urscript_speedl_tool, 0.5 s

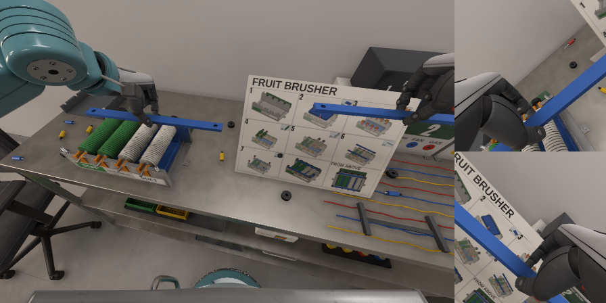R 341 215 262, 0 100 0, 14 0 99, 7, tips 15 32 124, 15 63 125, 6 45 62. L -180 275 320, 0 100 0, -14 0 -99, 8, tips 15 -31 124, 15 -62 125, 7 -45 63. Base. Head 0 52. Camera 1357, 0 78 62, 100 0 0

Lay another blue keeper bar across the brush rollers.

speedl(in_tool([0.000, 0.000, 0.000, 0.00, 0.00, 0.00]), a=5) # right
rq_move(255) # right
set_thumb([0.000, 0.000, 0.000]) # right
set_index([0.000, 0.000, 0.000]) # right
set_middle([0.000, 0.000, 0.000]) # right
speedl(in_tool([0.000, 0.000, 0.000, 0.00, 0.00, 0.00]), a=5) # left
rq_move(255) # left
set_thumb([0.000, 0.000, 0.000]) # left
set_index([0.000, 0.000, 0.000]) # left
set_middle([0.000, 0.000, 0.000]) # left
set_base([0.007, 0.266, 0.509])
set_head([0.00, 0.00])
